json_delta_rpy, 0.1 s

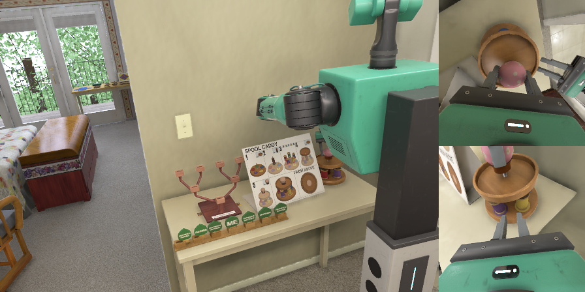R 510 -242 72, 41 72 -56, 87 -49 1, 22. L 561 -143 145, -6 -12 -99, -46 -88 13, 55. Base. Camera -795 675 849, 91 -17 -38, -21 -97 -9

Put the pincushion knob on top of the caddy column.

{"left": {"position": {"x": 0.4, "y": 0.0, "z": -0.9}, "grip": 0.41}}
